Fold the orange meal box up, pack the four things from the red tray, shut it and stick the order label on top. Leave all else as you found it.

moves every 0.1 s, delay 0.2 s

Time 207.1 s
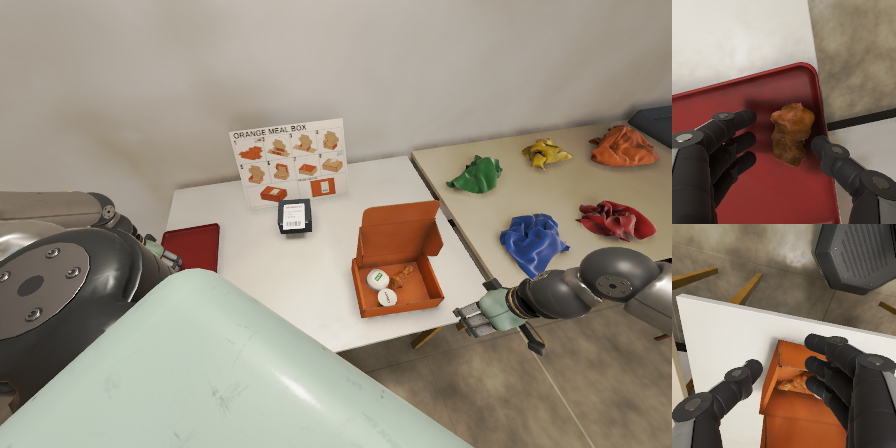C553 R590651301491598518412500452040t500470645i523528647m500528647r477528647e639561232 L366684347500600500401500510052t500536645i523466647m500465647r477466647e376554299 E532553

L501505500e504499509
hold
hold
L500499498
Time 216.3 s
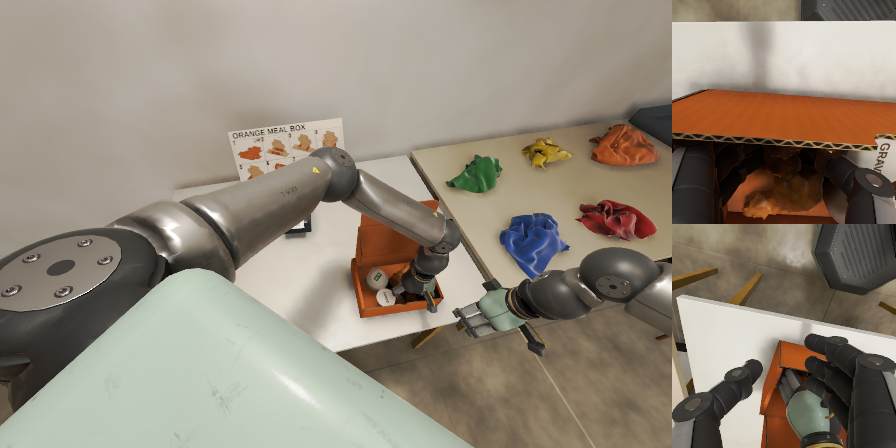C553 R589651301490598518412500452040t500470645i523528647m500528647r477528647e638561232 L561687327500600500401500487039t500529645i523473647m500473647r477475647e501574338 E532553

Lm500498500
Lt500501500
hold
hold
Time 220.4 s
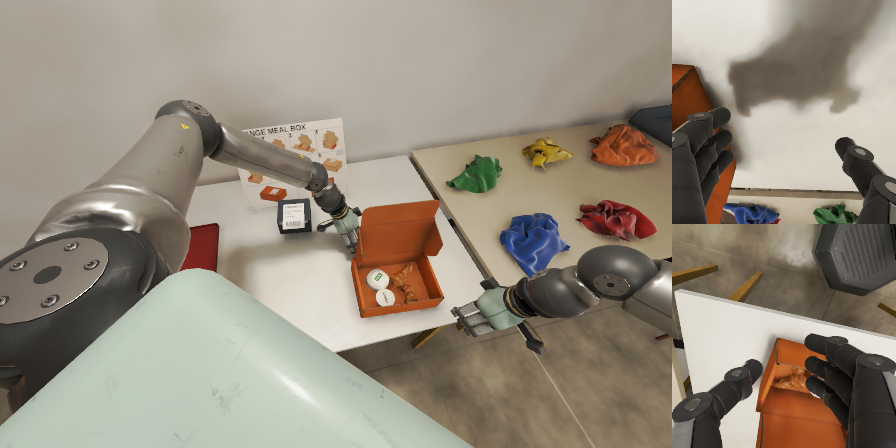C553 R587650302491598519414502448040t500470645i523528647m500528647r477528647e638560233 L524677376542591506487500599099t500559645i523442647m500443647r477443647e439561353 E532553

R456475523506479493500t500488500i500512500m500512500r500511500 L511509491
R455474524507478492500t500487500i500512500m500512500r500512500e476479546 L510508491
R455475523507478492500t500487500i500512500m500512500r500512500e474471545
R456475523507478493500t500487500i500512500m500512500r500512500e471473540 L502500498
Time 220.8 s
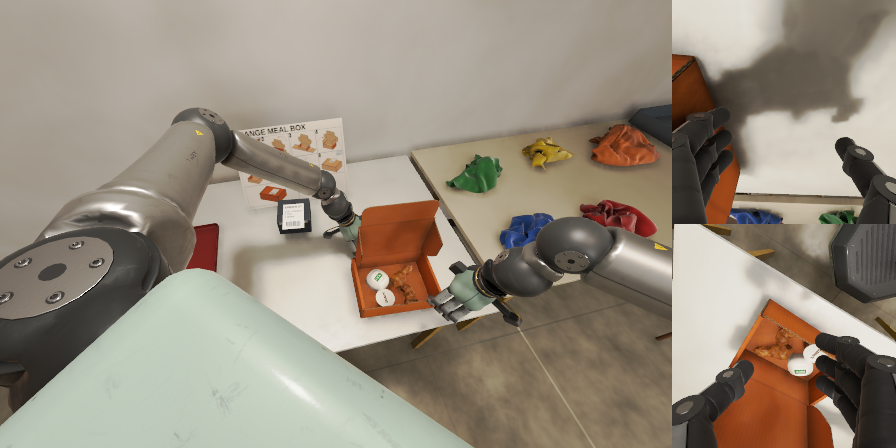C553 R571641311494597525432514428062t500460645i523539647m500540647r477539647e632557247 L529681372541591506487500599099t500559645i523442647m500443647r477443647e444564352 E532553

R457475523507478493500t500487500i500512500m500512500r500512500
R458473524508478492500t500487499i500512499m500512499r500512499
R462471527511477491500t500489499i500510499m500510499r500510499
R469468531515477491500
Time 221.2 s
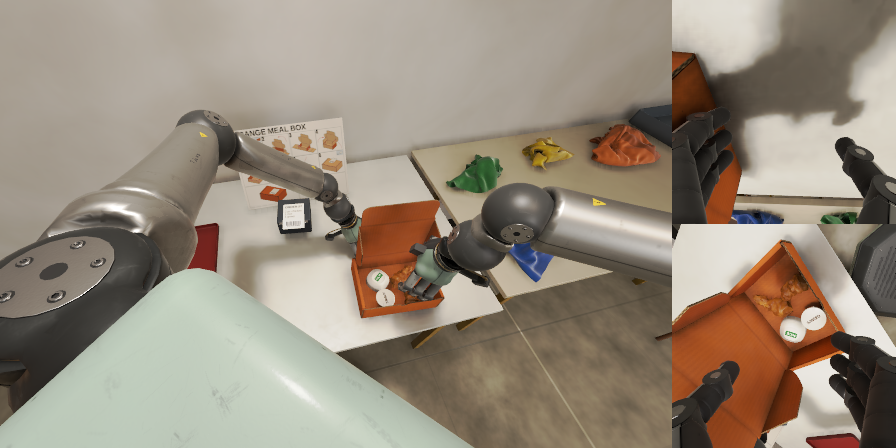C553 R552630323495594533462529412091t500446645i523554647m500554647r477554647e620546265 L530682371541591506487500599099t500559645i523442647m500443647r477443647e445565352 E532553

R478468533518478491500
R486471534520479492500
R491484535518485494500 L501499498
R494502533514491497500t500499500e501519502
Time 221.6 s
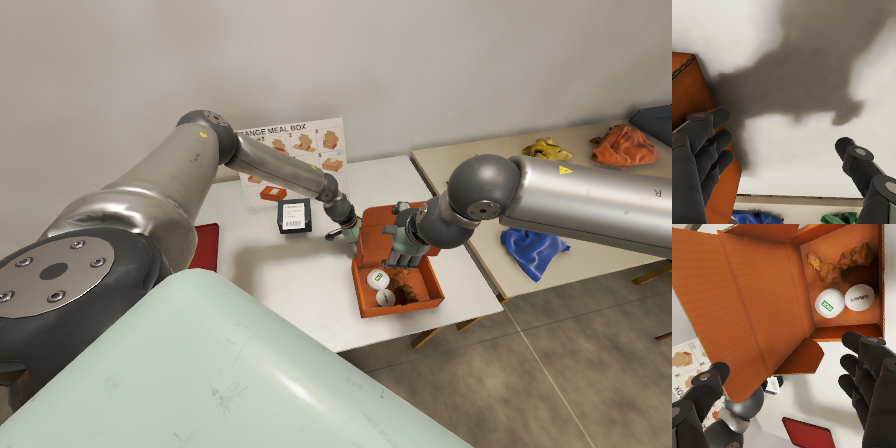C553 R540616337494585552498552414106t500438645i523561646m500562646r477561646e611539273 L530682371542591506487500599099t500559645i523442647m500443647r477443647e446565352 E532553

R496518524509496500500
R498526513505499501500
R500527503503501501500
R500523496
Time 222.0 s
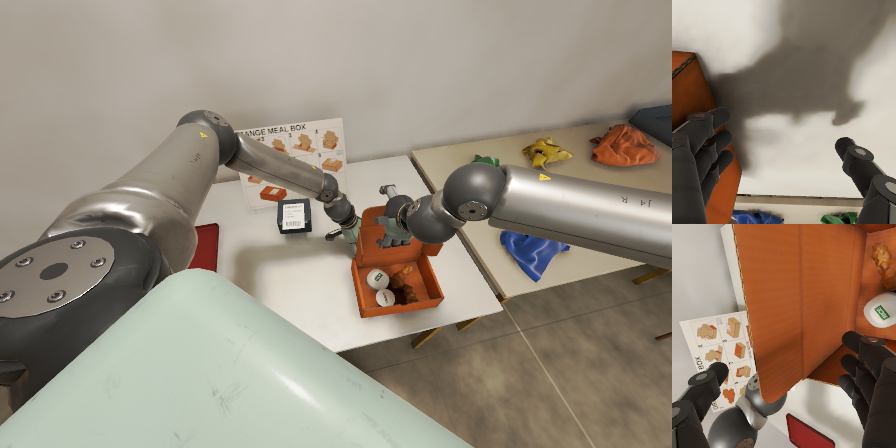C553 R538620351491575565511566426107t500437644i523561646m500562646r477561646e610546274 L530682371541591506487500599099t500559645i523442647m500443647r477443647e446565352 E532553

R501513495
hold
hold
hold
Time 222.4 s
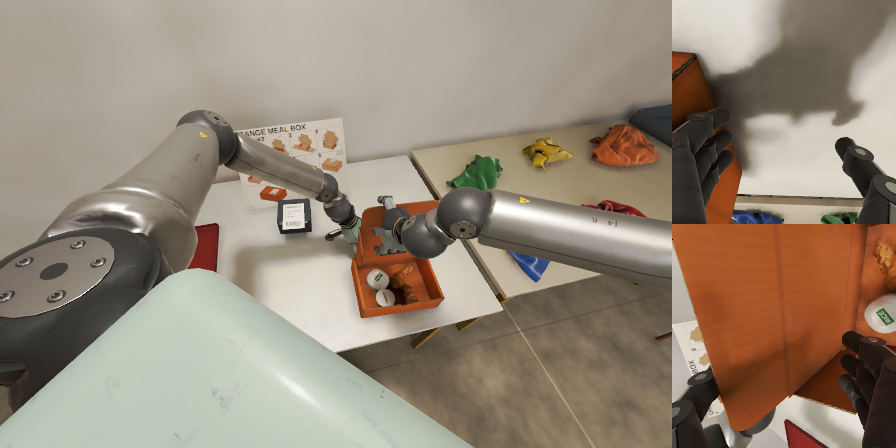C553 R538627351491574566510567426108t500436644i523561646m500562646r477561646e610551274 L530682371542591506487500599099t500559645i523442647m500443647r477443647e445565352 E532553

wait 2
R500498498
L501498499
hold
L501499499
hold
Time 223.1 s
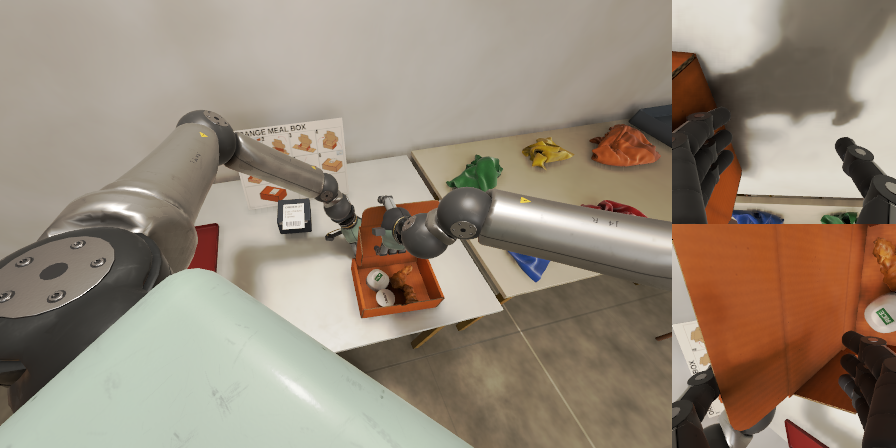C553 R537627350491574566510567426108t500436644i523561646m500562646r477561646e611551274 L530682371542591506487500599099t500559645i523442647m500443647r477443647e446565352 E532553

R501499497
R502499488
R504499477
R506500470
R506502466
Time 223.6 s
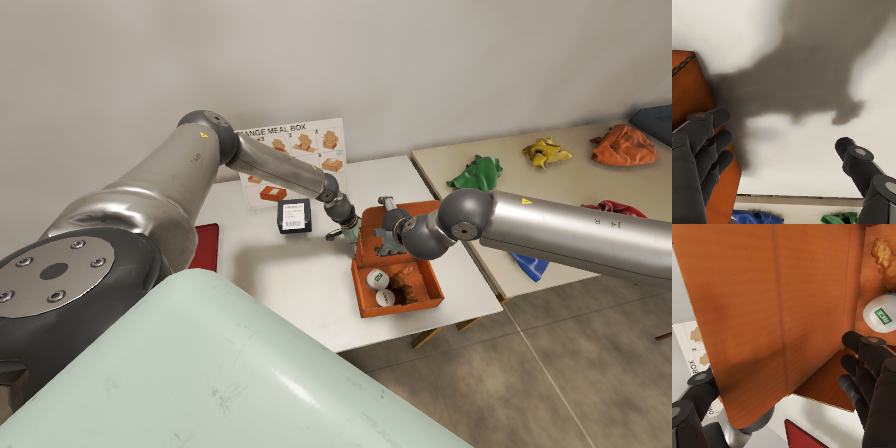C553 R538627347491574566510567426108t500436644i523561646m500562646r477561646e613551272 L530682371542591506487500599099t500559645i523442647m500443647r477443647e446565352 E532553

R506504464
R505505464
R504507465499501500500
R505509466t500500501
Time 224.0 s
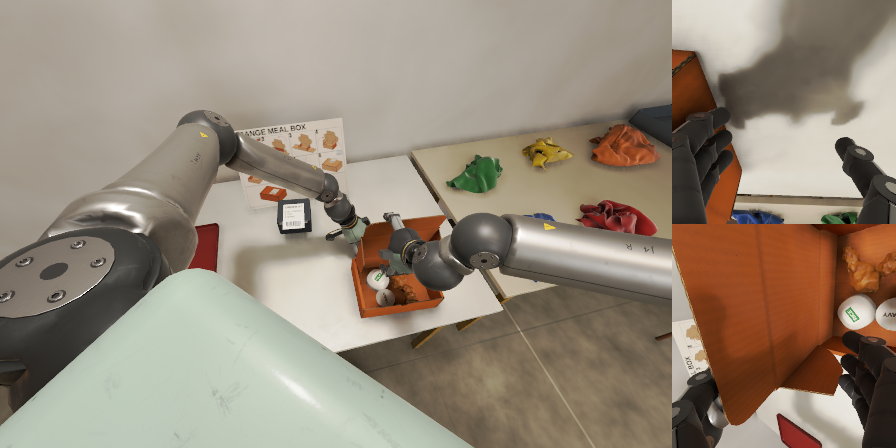C553 R540628335491574567510567427108t500436644i523561646m500562646r477561646e617552269 L530682371542591506487500599099t500559645i523442647m500443647r477443647e446565352 E532553

R505511466498500500500e507503491
R505513466498500499500t500501501
R504514467497500499500
R504516465494500499500
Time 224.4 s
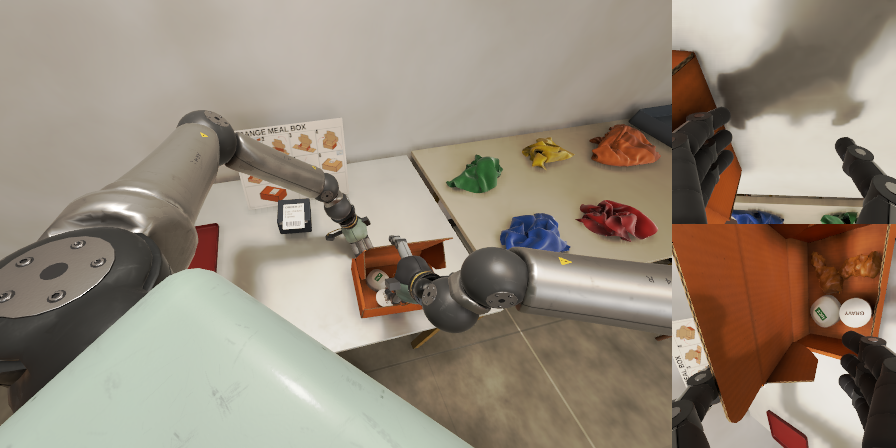C553 R542632319491575565509566425109t500435645i523561646m500562646r477561646e620554265 L530682371542591506487500599099t500559645i523442647m500443647r477443647e446565352 E532553

R505519463490500499500t500502500
R506524460487500498500
R505529461484500497500t500503500
R504533464481500497500
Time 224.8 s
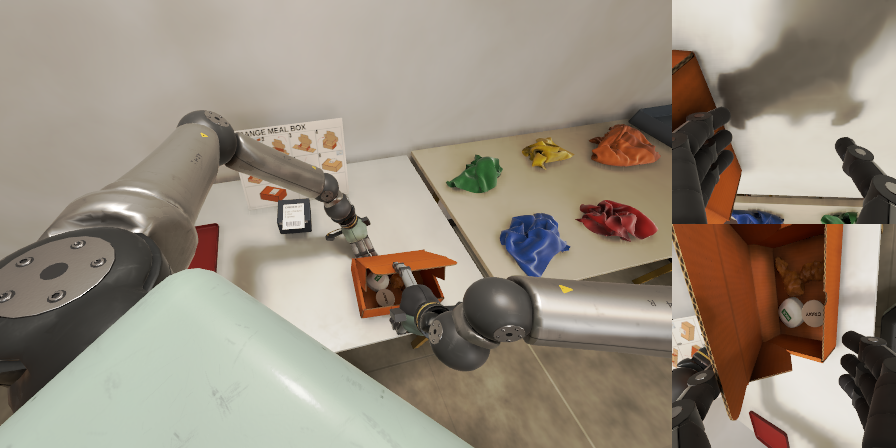C553 R544641304492582556510557418109t500435645i523561646m500562646r477561646e620557264 L530682371542591506487500599099t500559645i523442647m500443647r477443647e446565352 E532553

R504536470481500497500
R503538475481500497500
R502537481483500498500t500502501e492516503
R501535487486500498500e492515504
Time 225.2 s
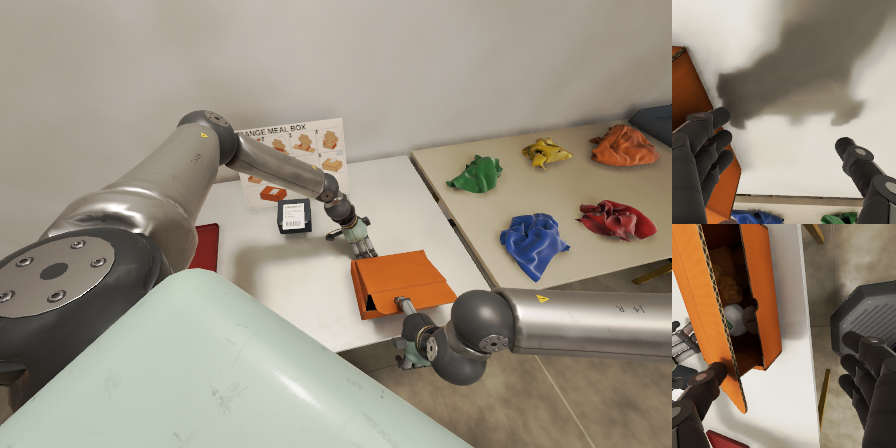C553 R546654291496593536512536407108t500436645i523561646m500562646r477561646e618562266 L530682371542591506487500599099t500559645i523442647m500443647r477443647e446565352 E532553

R501531493489500499500
R500528498491500499500
R500523502494500499500
R500519503495500499500
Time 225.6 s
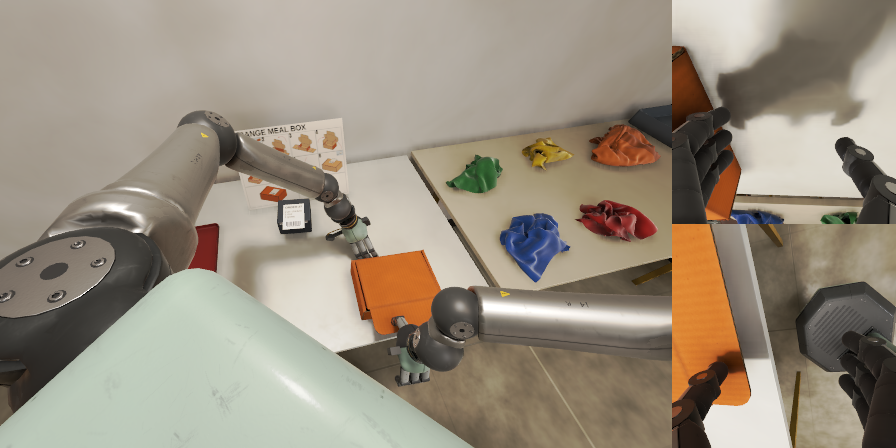C553 R546671285498599513512513402108t500437645i523561646m500562646r477561646e614571267 L530682371542591506487500599099t500559645i523442647m500443647r477443647e446565352 E532553

R500513502
hold
Rt500502500
Rt500502500
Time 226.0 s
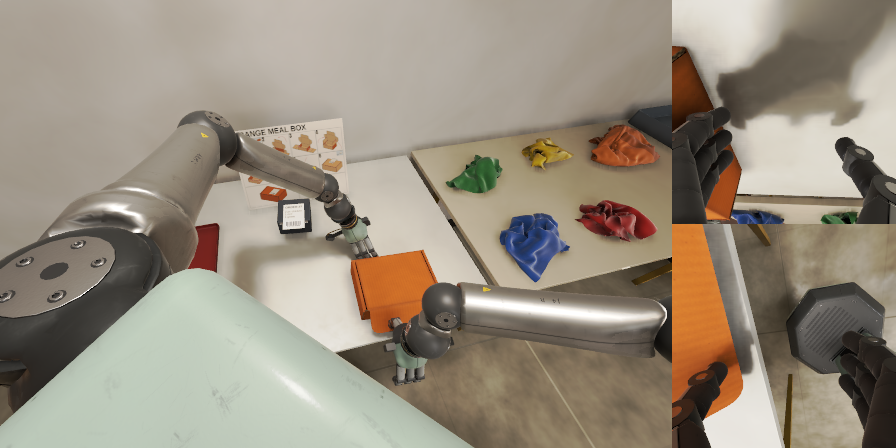C553 R546677286499600508513508401108t500436645i523561646m500562646r477561646e612573268 L530682371542591506487500599099t500559645i523442647m500443647r477443647e446566353 E532553

R501501499t500501500 L500499498
R503503495499499500500 L499499495501499500500
R506506491t500499500 L499499493501498500500
R507509490499498499500 L500498495
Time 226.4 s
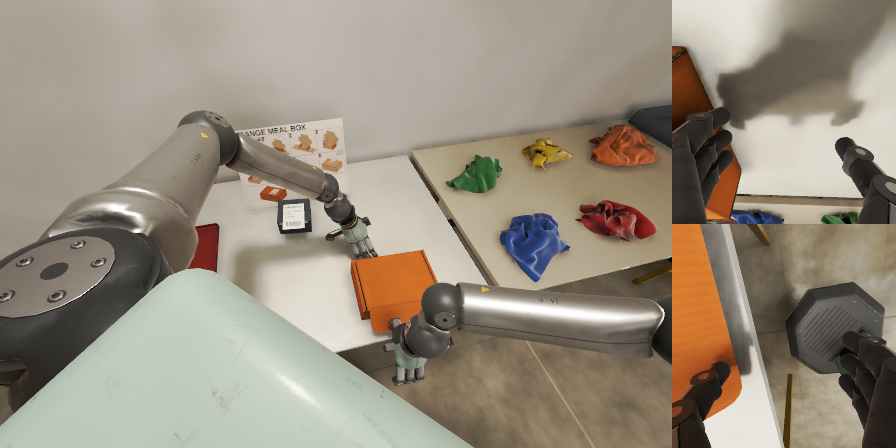C553 R546678285499600507513508401105t500439645i523561646m500562646r477561646e612574268 L530682371542591506486500599099t500559645i523442647m500443647r477443647e445566352 E532553

R506511491t500498500
R504513496 L500499499
R501512503 Lm500499499
R499503510t500497499 Lr500499499
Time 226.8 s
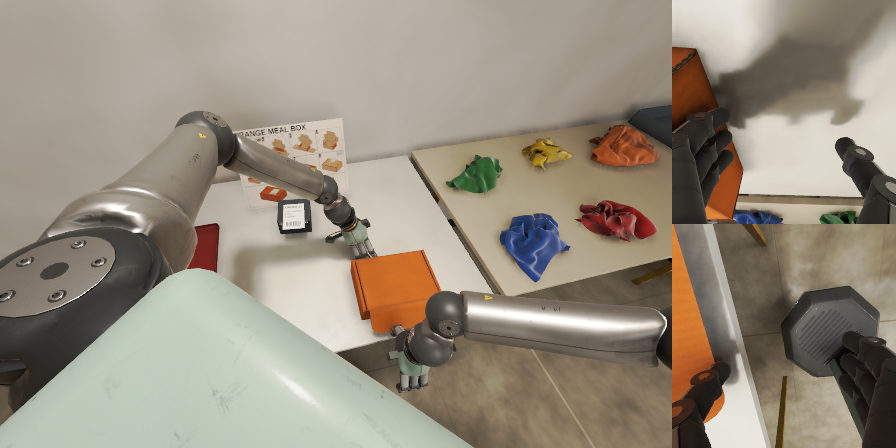C553 R549682281499600506515506401105t500439645i523561646m500562646r477561646e613577265 L530682370541591507485499599099t500559645i523442647m500443647r477443647e445566353 E532553

R497494515t500496499 Li500499499
R497485517t500494498 Lr500498499
R497479515t500492498
R498475514t500491498 Li500497499r500496499
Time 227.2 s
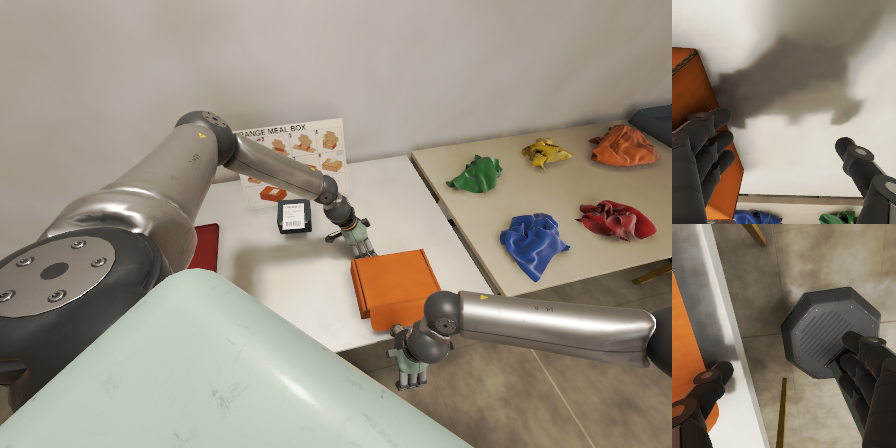C553 R549684284500600506515506401102t500442646i523561646m500562646r477561646e612577266 L530682370541591507485499599098t500559645i523443647m500444647r477444647e445565352 E532553

R498475513t500491498 L501499496500500500500m500497500
R498477514502500500500t500491498 Lm500496500
R497479517504500501500 Li500497500r500496500
R496483519506500501500 Li500497500r500496500
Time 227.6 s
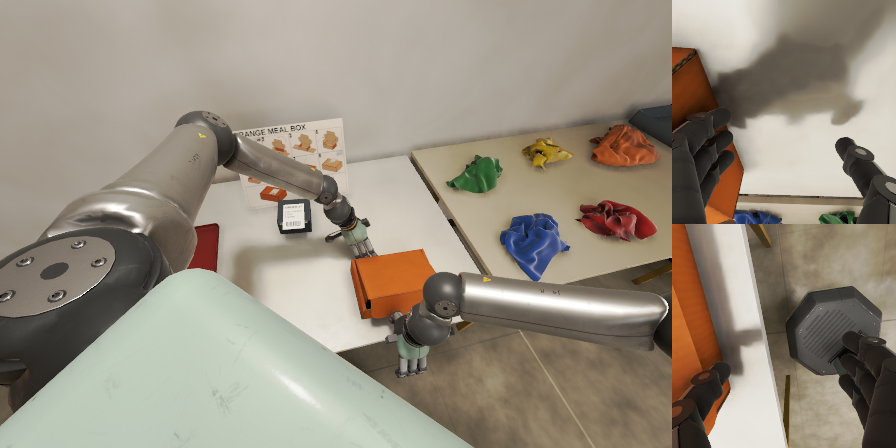C553 R548675290499600506515506401106t500438645i523561646m500562646r477561646e611571269 L530682370541591507485499599098t500559645i523443646m500443647r477444647e445565352 E532553

R496488521508500502500e501490502 Lr500496499
R496492522509500502500e500494501 Lm500498499r500496499
R497496519508500501500
R498498511505500501500t500497499
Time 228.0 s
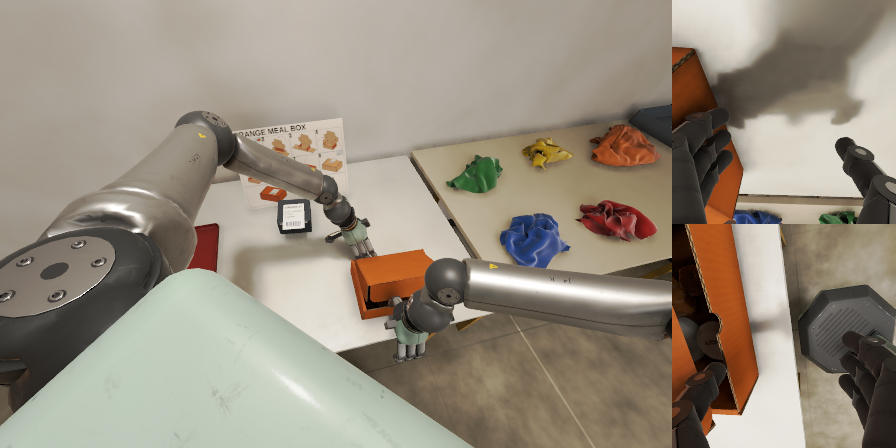C553 R546669298498599514515514402110t500434644i523561646m500562646r477561646e612566270 L530682370541591507485499599100t500559645i523442647m500441647r477442647e445565352 E532553

Rt500498499
Rt500499500
R500499497t500500501
R502496490498500499500
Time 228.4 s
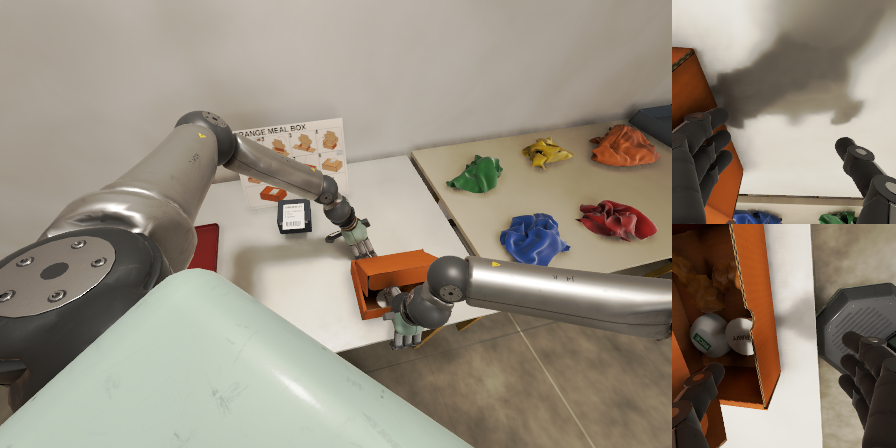C553 R545668304497598521515522403111t500433644i523561646m500562646r477561646e612566270 L530682370541591507485499599100t500559645i523441647m500441647r477442647e445566352 E532553

R503492481495499499500t500501500 Li500499500m500499500
R505486470493500499500t500502500 Li500501500
R507480462493500499500 Lr500498499
R507473459494500499500t500502500e509480496
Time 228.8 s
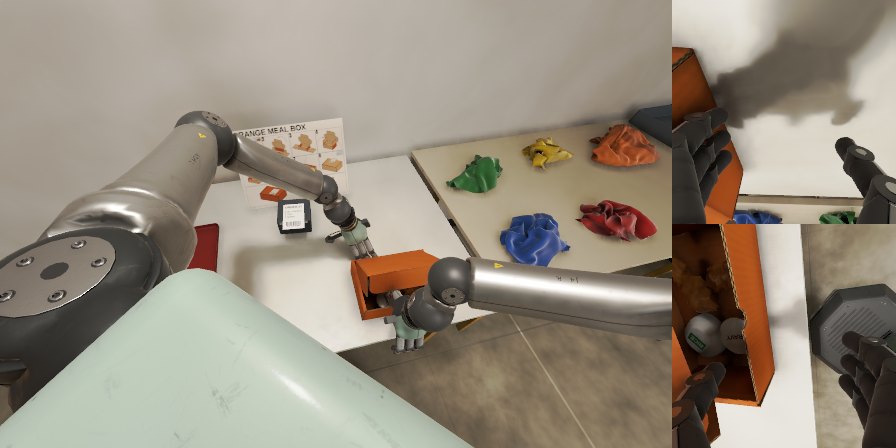C553 R546666300497598518515519403110t500434645i523561646m500562646r477561646e613565270 L530682370541591507485499599100t500559645i523441647m500441646r477441647e445566352 E532553

R507468462496500499500e505466500 Lm500501500r500498500
R505458473e504454502 Lr500498500
R502452489e500448501
R499454507499500499500e495447502 Lr500499500
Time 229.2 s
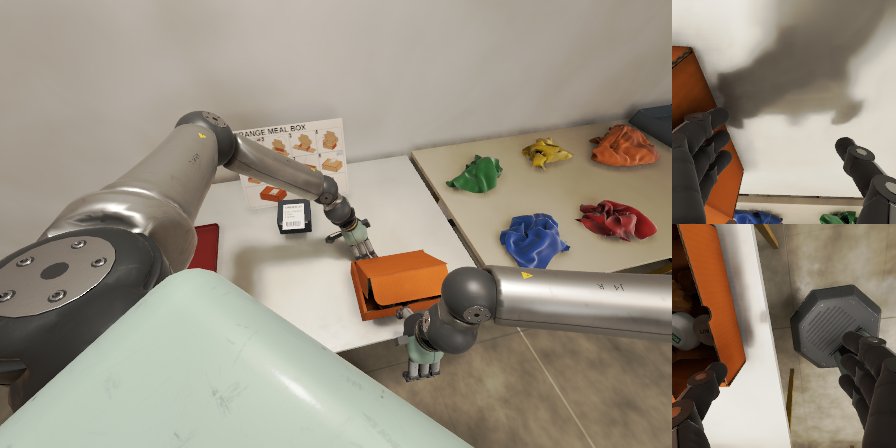C553 R548655284498599511515511402108t500436645i523561646m500562646r477561646e616556269 L530682369541591507485499599101t500559645i523441646m500441646r477441646e445566352 E532553

R496461520e492458502
R496473522
R497484518 Lr500500499
R499492510 Lr500501500
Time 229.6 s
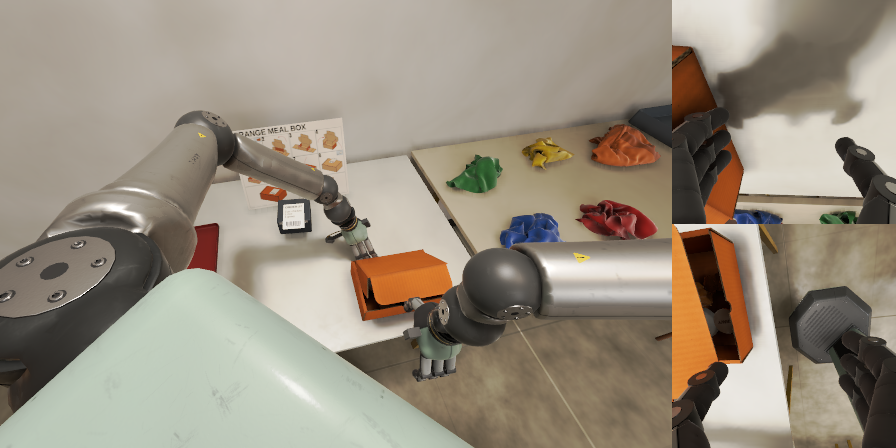C553 R548636286499599510515510402108t500436645i523562646m500562646r477562646e614535270 L530682369542591507485500599100t500559645i523441646m500441646r477441647e445565352 E532553

R500497503
R500499499
L500499499r500501500
hold
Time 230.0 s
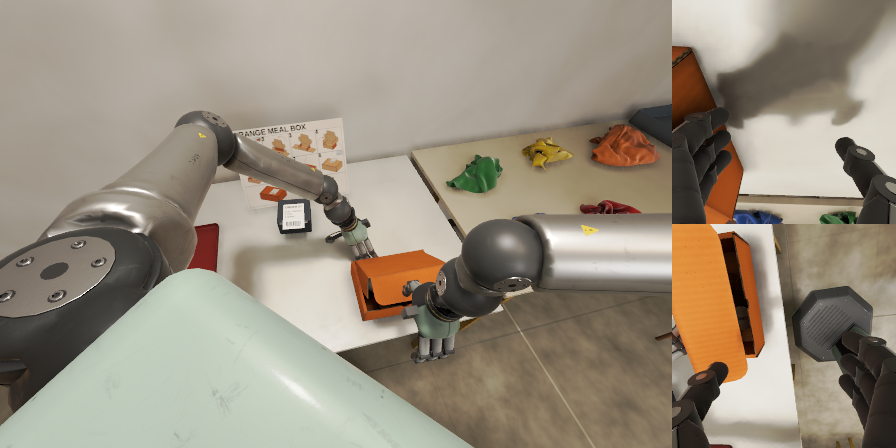C553 R547632291499600510515510402108t500436645i523562646m500562646r477562646e613532270 L530682369541591507485500599100t500559645i523441646m500441646r477441646e445565352 E532553

hold
R498501509499499500500t500503500i500496500m500496500r500496500 L500499496500499500500
R496502520498499500500t500507500i500492500m500492500r500492500 L499499494500498500500
R494502529497499500500t500510500i500489500m500489500r500489500 L499499495
R493502533497499500500t500510500i500494500m500494500r500494500
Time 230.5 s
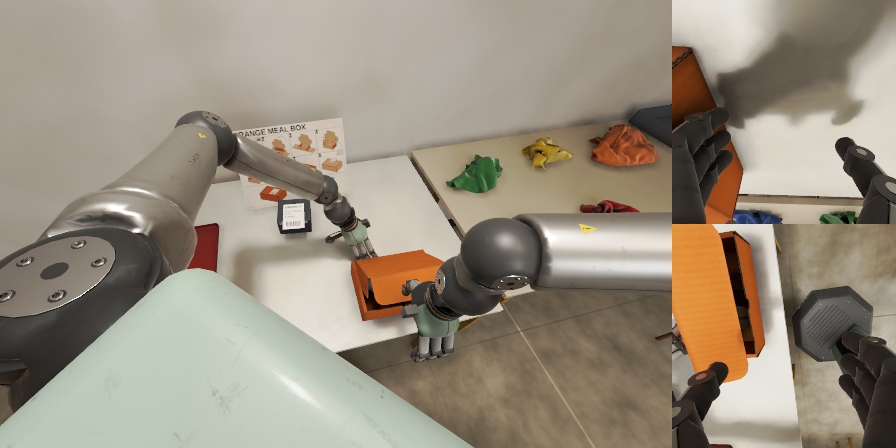C553 R547632294499600509516509402105t500438645i523560646m500560646r477560646e611532272 L530682369541591507484499599100t500559645i523442646m500442647r477443646e444566352 E532553

R493502534497500499500t500508500i500494500m500494500r500494500
R493503535497500499500t500497500i500498500m500498500r500498500 Lr500499500
R493506533497499500500t500499501i500496501m500496501r500496501
R494510530497499500500t500498500i500498500m500497500r500498500
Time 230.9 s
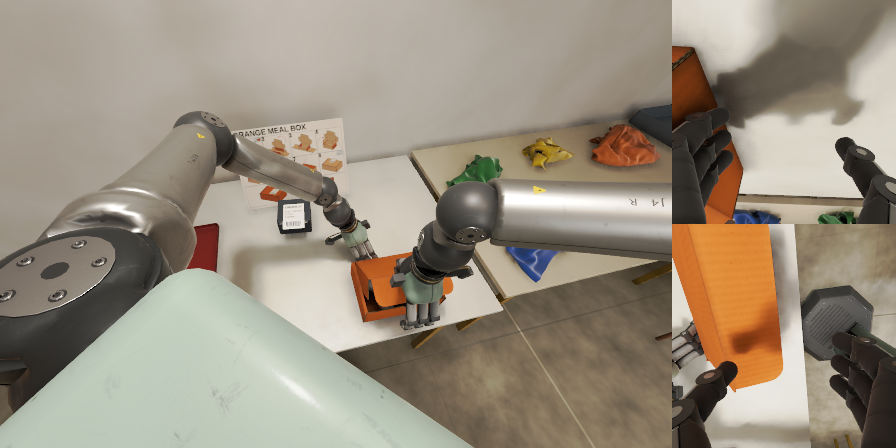C553 R544633307499600504516504401088t500447645i523552646m500552646r477552646e606533276 L530682368541591508483500599100t500559645i523442646m500442647r477443646e444566352 E532553

R496518522t500503500i500498500r500498500
R497525513t500502500m500500499r500499500
R499527504505500501500t500506500i500498500m500498500r500498500e497515503
R501525498510500502500t500502500i500500501m500500501r500499500
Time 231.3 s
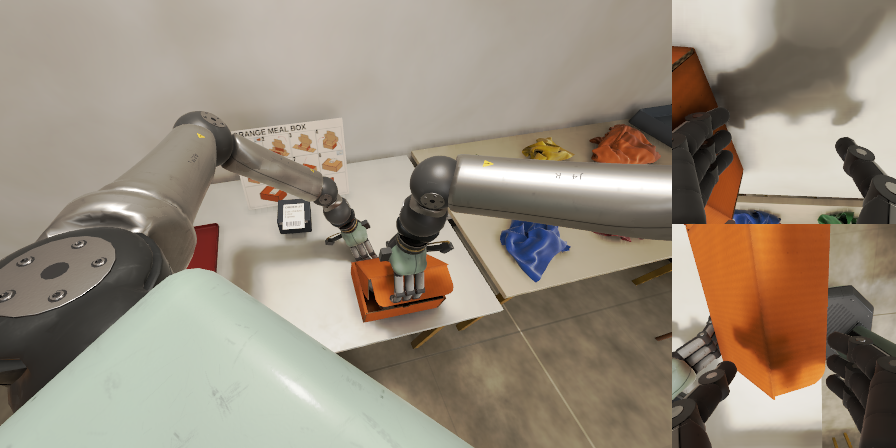C553 R542640320500600499517499402085t500446645i523548646m500548646r477548646e596539283 L530682368541591507483500599100t500560645i523442646m500442647r477442647e444566352 E532553

R501524496513500502500i500499500m500499501
R500523499511500502500t500502500i500499500m500501500r500501500
R498516507502500500500i500499500m500499500
R497508514492500499500 Lr500498500
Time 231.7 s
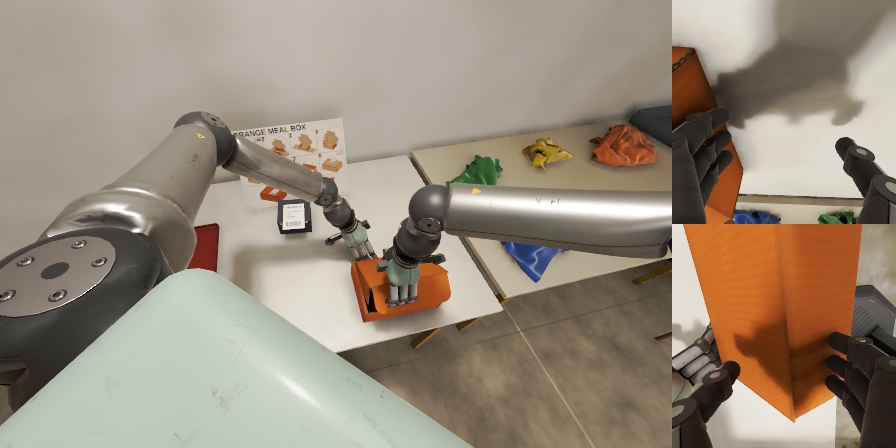C553 R542650321498599510518510402083t500448645i523549647m500548647r477548646e599544281 L530682368541591508483499599100t500560645i523442647m500442647r477442647e444566352 E532553

R496508518489500498500r500499500
R496512516492500498500i500498500m500498500
R498516508500500500500i500497500
R500518501506500502500m500497500r500497501 L501499497r500498500
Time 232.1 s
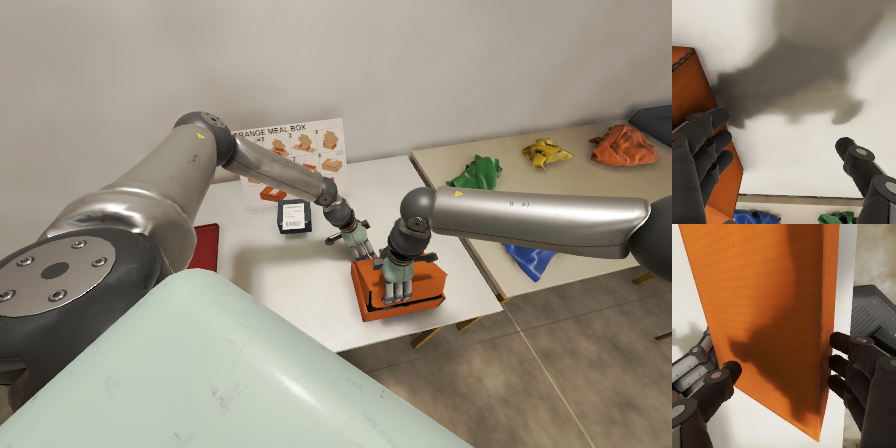C553 R541656326499600504518504402082t500450645i523550647m500550647r477550646e592548285 L530682368541591508483500599100t500560645i523442647m500442647r477442647e444566352 E532553

R501516496i500496500m500496500r500496501
R502513494i500495500
R502508490497500499500i500498500m500498500r500498500 Lm500498500
R502505487493500498500t500504500i500497500m500497500r500498500 Lr500497499
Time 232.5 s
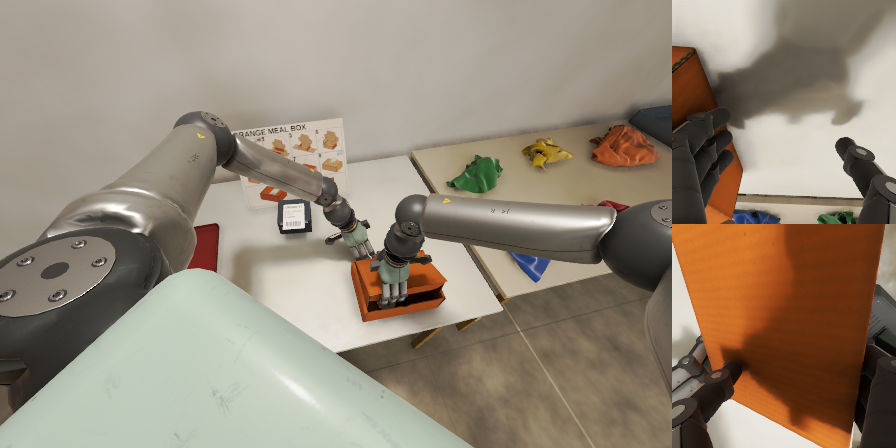C553 R540664328498600506518507402082t500450645i523550646m500550646r477550647e592554285 L530682368541591508483500599099t500560645i523443647m500443647r477443647e444566352 E532553

R502503490493500499500t500508500
Rr500497500
Rt500511501
Lr500498499
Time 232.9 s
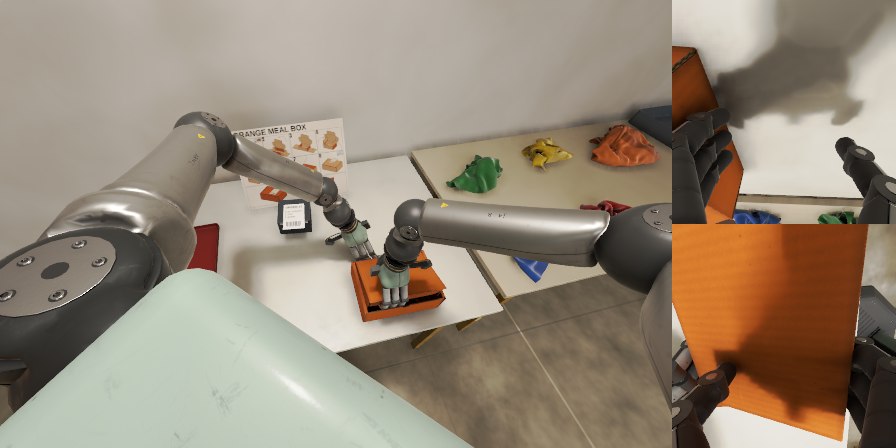C553 R541665325499600503518503402087t500444644i523549646m500549646r477549647e591554285 L530682368541591507483500599100t500560645i523443647m500442647r477442647e445566352 E532553

Rr500498500 Lm500499499
R501504494497500499500t500506502i500501501m500501501r500501500
R501506493t500498502i500507501m500507501r500508500
R501507492t500492501i500511500m500511500r500512500
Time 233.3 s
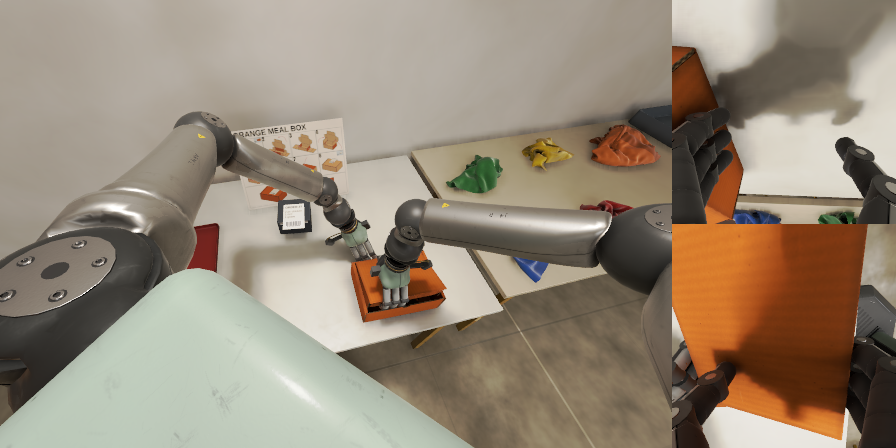C553 R541665325499600503518503402087t500444644i523549646m500549646r477549647e591554285 L530682368541591507483500599100t500559645i523442647m500442647r477442647e444566352 E532553

R501507493i500510499m500510499r500510499
R500506495t500494500i500507499m500507499
R500505496t500495500i500503500m500503500
R500505495499501500500t500496499r500501500
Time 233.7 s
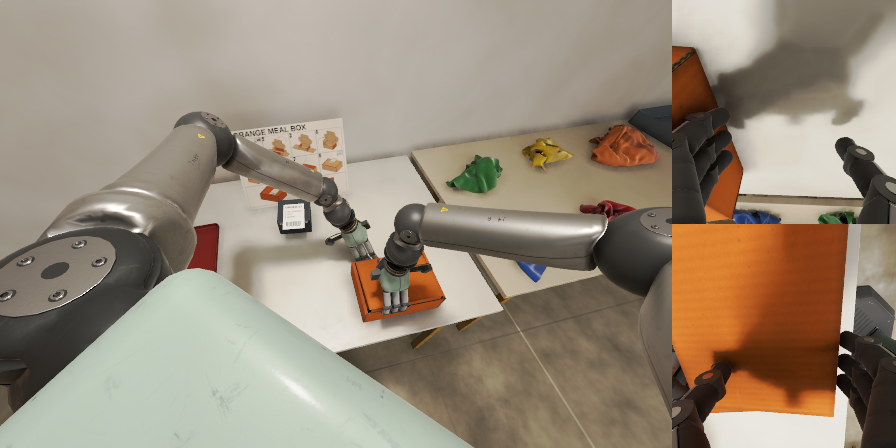C553 R541668323500600501518501402105t500438645i523561647m500561647r477561647e591556285 L530682368541591507483500599099t500559645i523442647m500442646r477442646e444566352 E532553

R501505495 Lm500498500
R501505495499500499500i500499500r500499500
R501506495
hold
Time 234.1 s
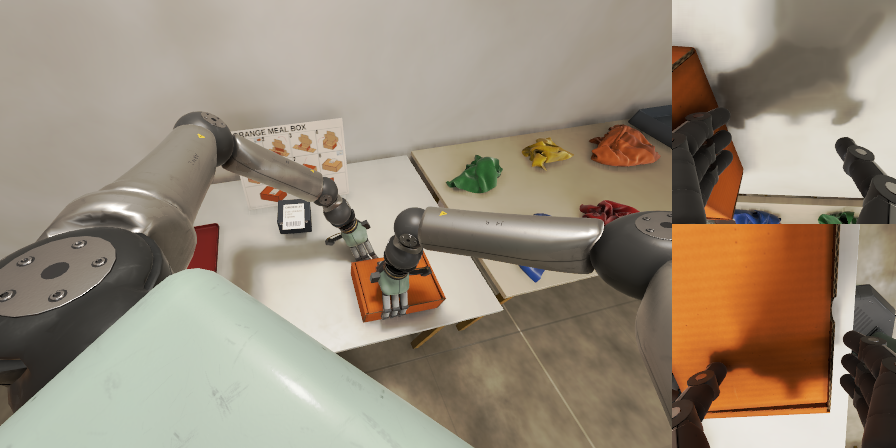C553 R541669322500600502517502401111t500434644i523563647m500563647r477563646e592557285 L530682368541591508483499599100t500559645i523442647m500442646r477442646e444566352 E532553

Rt500502501
Rt500503502
Rt500504502
Rt500505502 Lr500497500
